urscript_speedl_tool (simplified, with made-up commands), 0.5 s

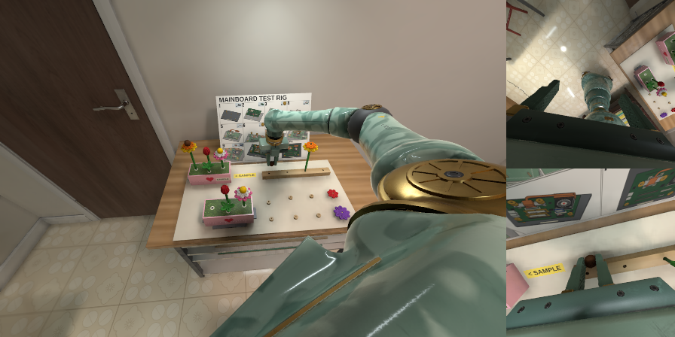R 82 547 554, 1 100 1, 100 -1 9, 20. L -405 161 98, 0 100 0, 76 0 65, 110. Base. Camera 606, 0 73 69, 100 0 0

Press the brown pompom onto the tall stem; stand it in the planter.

right: speedl(in_tool([-0.018, 0.116, -0.188, -0.03, -0.03, 0.00]), a=5)
right: rq_move(255)
left: speedl(in_tool([0.000, 0.000, 0.000, 0.00, 0.00, 0.00]), a=5)
left: rq_move(0)
set_base([0.000, 0.000, 0.000])
